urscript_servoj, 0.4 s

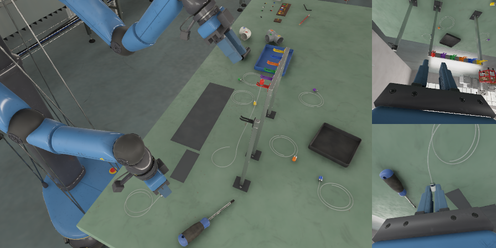R joints -6 30 71 7 -85 -55, 663 -124 67, 25 14 -96, -86 48 -16, 11. L joints -3 45 93 -1 -93 1, 759 183 380, 71 -1 -71, 2 100 0, 28. Torso joints 744. Camera 902 -429 766, -31 61 -73, 91 42 -3
servoj([-0.1126, 0.5158, 1.2322, 0.1153, -1.4767, -0.9674]) # right
rq_move(226) # right
servoj([-0.0568, 0.7857, 1.6211, -0.0255, -1.6238, 0.0233]) # left
rq_move(180) # left
set_torso([0.744])

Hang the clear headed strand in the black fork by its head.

servoj([-0.1405, 0.4512, 1.4203, 0.1673, -1.3469, -0.7783]) # right
rq_move(255) # right
servoj([-0.0569, 0.7854, 1.6220, -0.0258, -1.6241, 0.0234]) # left
